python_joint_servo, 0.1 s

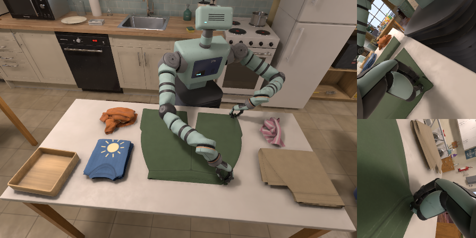R joints 67 34 -29 55 87 -71 -35, 711 -194 834, 27 -13 -95, 44 90 0, 1, tips 15 39 99, 18 52 104, 3 52 103. L joints 56 54 -50 116 125 -88 -30, 373 103 833, 0 -1 -100, 49 87 -1, 2, tips 14 -37 100, 17 -51 103, 4 -52 103. Torso joints 187. Base. Camera 1013 -549 1610, -66 28 -70, 36 93 2
right.servo_j([1.172, 0.594, -0.504, 0.953, 1.520, -1.247, -0.608])
right.gripper.move(0.001)
right.move_thumb(0.015, 0.039, 0.099)
right.move_index(0.018, 0.052, 0.104)
right.move_middle(0.003, 0.052, 0.103)
left.servo_j([0.980, 0.947, -0.866, 2.029, 2.181, -1.543, -0.525])
left.gripper.move(0.002)
left.move_thumb(0.014, -0.037, 0.100)
left.move_index(0.017, -0.051, 0.103)
left.move_middle(0.004, -0.052, 0.103)
torso.move(0.187)
base.move(0.000, 0.000, 0.000)

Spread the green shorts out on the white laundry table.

right.servo_j([1.168, 0.598, -0.502, 0.951, 1.523, -1.250, -0.614])
right.gripper.move(0.002)
right.move_thumb(0.014, 0.034, 0.102)
right.move_index(0.018, 0.049, 0.103)
right.move_middle(0.003, 0.051, 0.103)
left.servo_j([0.982, 0.940, -0.870, 2.028, 2.175, -1.541, -0.520])
left.move_thumb(0.014, -0.034, 0.102)
left.move_index(0.017, -0.049, 0.103)
left.move_middle(0.004, -0.051, 0.104)
